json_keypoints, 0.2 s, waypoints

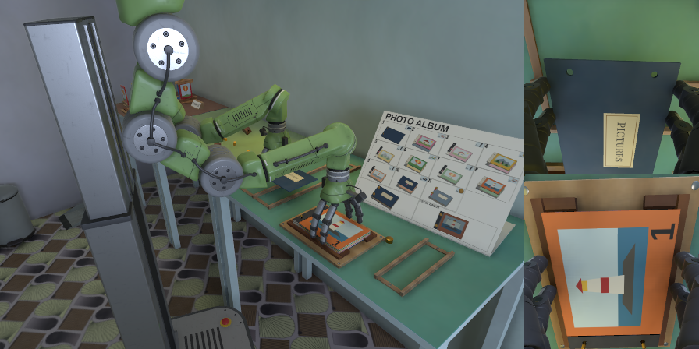R 461 -189 37, 1 -5 -100, -94 -34 1, 126, tips 18 -72 147, 18 72 147, -18 73 147, -18 -71 147. L 402 141 70, 0 0 -100, 94 33 0, 120, tips 18 68 147, 18 -68 148, -18 -68 147, -18 68 147. Base. Camera 68 -895 611, 23 86 -46, 96 -28 -5
{"right": {"points": [459.9, -183.6, 156.5, 529.9, -164.7, 36.1, 392.4, -214.0, 37.1], "thumb": [18.0, -72.5, 146.8], "index": [18.4, 71.6, 147.1], "middle": [-18.4, 72.7, 146.6], "ring": [-18.4, -71.1, 147.2]}, "left": {"points": [401.6, 140.4, 189.7, 468.0, 163.9, 70.0, 336.0, 117.2, 69.5], "thumb": [18.1, 67.8, 147.2], "index": [18.4, -68.2, 147.5], "middle": [-18.4, -68.2, 147.3], "ring": [-18.4, 67.6, 147.4]}, "base": [0.0, 0.0, 0.000]}

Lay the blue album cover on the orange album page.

{"right": {"points": [459.6, -184.7, 171.6, 529.8, -164.9, 51.6, 392.4, -214.1, 51.9], "thumb": [18.1, -73.5, 146.8], "index": [18.4, 73.0, 147.1], "middle": [-18.4, 73.8, 146.6], "ring": [-18.4, -72.9, 147.2]}, "left": {"points": [401.6, 140.3, 189.9, 461.0, 161.2, 70.2, 343.2, 119.6, 69.7], "thumb": [18.1, 56.6, 149.5], "index": [18.4, -50.9, 151.4], "middle": [-18.4, -50.1, 151.2], "ring": [-18.4, 49.6, 150.8]}, "base": [0.1, 0.1, 0.000]}
